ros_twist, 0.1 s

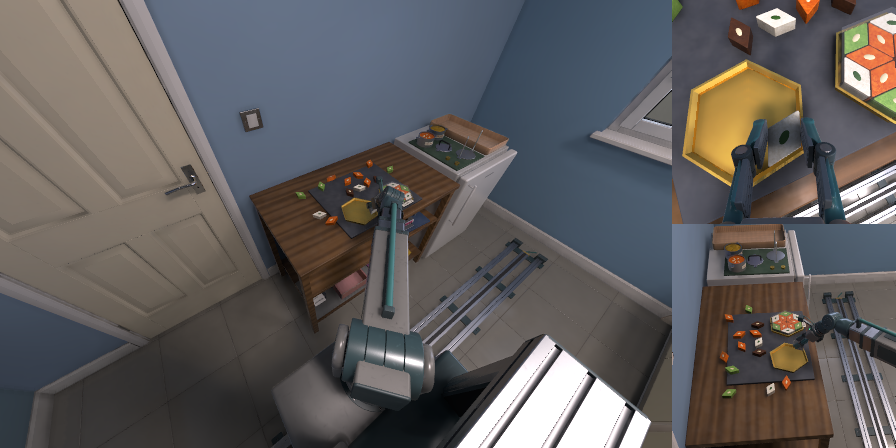R 550 -447 900, 60 -25 -77, -38 -92 0, 35. Base. Camera 20 126 1629, 55 -37 -75, -56 -83 0

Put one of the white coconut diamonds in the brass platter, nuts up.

twist: {linear: {x: -0.008, y: 0.006, z: -0.031}, angular: {x: 0.00, y: 0.00, z: 0.00}}
gripper: {position: 0.033}
cmd_vel: {linear: {x: 0.000, y: 0.000}, angular: {z: 0.00}}
